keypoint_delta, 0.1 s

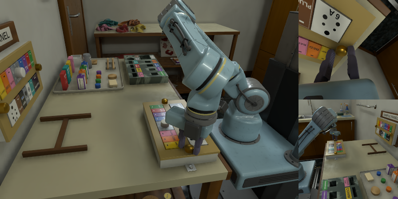R 117 337 367, 0 100 0, 81 0 -58, 29. Camera 388, 1 48 87, 100 -2 0

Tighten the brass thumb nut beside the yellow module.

R502500505492500481509500520
